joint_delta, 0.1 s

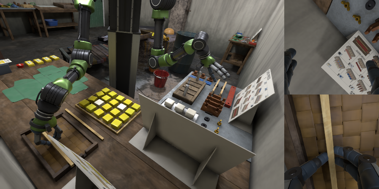R joints 3 22 73 -26 -63 -136, 654 -293 41, 0 0 -100, -75 66 0, 7, tips 0 -13 145, 12 11 146, -12 11 146. L joints 36 1 134 -32 -110 -43, 416 547 287, 61 56 -56, -77 25 -59, 126, tips 0 75 145, 12 -74 147, -12 -74 147. Torso joints 650. Base. Camera 1065 25 622, -80 12 -58, 7 99 11

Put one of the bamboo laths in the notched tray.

R500502486497511507493t500508497i500492497m500490496 Li500500500m500500500 B500500500
